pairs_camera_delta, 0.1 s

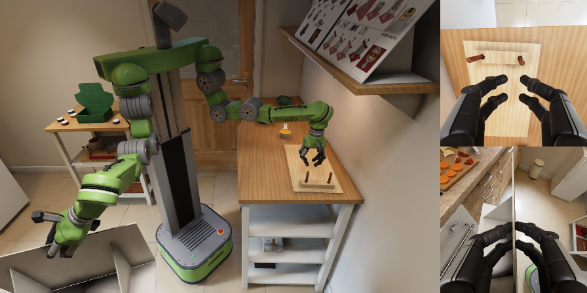R -430 265 618, -65 66 38, -29 -67 68, 0, tips 18 -6 145, 18 8 145, -18 8 146, -18 -5 146. L 420 69 1091, 5 83 55, -99 -1 11, 20, tips 19 18 146, 18 -18 147, -18 -18 147, -18 18 146. Base. Camera 1662, -5 -83 -55

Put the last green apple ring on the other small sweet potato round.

R: position x=+0 y=+0 z=+0 rotation rx=+0.0 ry=+0.0 rz=+0.1 thumb thumb_x=+0 thumb_y=+12 thumb_z=-6 index index_x=+1 index_y=-22 index_z=-13 middle middle_x=+1 middle_y=-24 middle_z=-14 ring ring_x=+1 ring_y=+20 ring_z=-11 | L: position x=-15 y=+14 z=-16 rotation rx=-0.4 ry=+0.1 rz=-0.1 grip=-1 thumb thumb_x=+0 thumb_y=+0 thumb_z=+0 index index_x=+0 index_y=+1 index_z=-1 middle middle_x=+0 middle_y=+0 middle_z=-1 ring ring_x=+0 ring_y=+0 ring_z=+0 | base forward=+0 left=+0 turn_left=+0.0
